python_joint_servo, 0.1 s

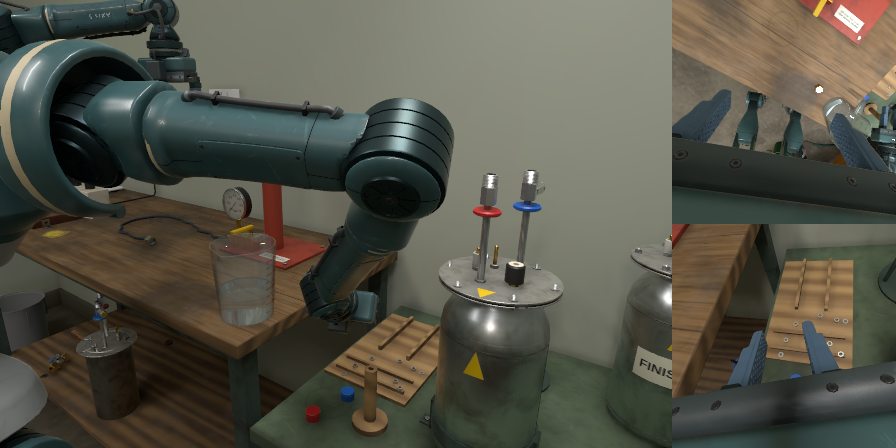R joints 30 90 -83 119 -35 -33 -61, 394 -405 834, 82 2 -58, 3 -100 1, 40. L joints 118 12 -97 72 -63 98 -120, 484 27 1175, 0 0 -100, 0 -100 0, 110. Torso joints 415. Base. Camera -317 -609 1231, 91 31 -29, 32 -95 0
right.servo_j([0.522, 1.565, -1.456, 2.078, -0.613, -0.580, -1.070])
right.gripper.move(0.040)
left.servo_j([2.067, 0.213, -1.692, 1.263, -1.105, 1.706, -2.090])
left.gripper.move(0.110)
torso.move(0.415)
base.move(0.000, 0.000, 0.000)

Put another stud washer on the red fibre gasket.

right.servo_j([0.495, 1.375, -1.465, 1.963, -0.609, -0.712, -1.086])
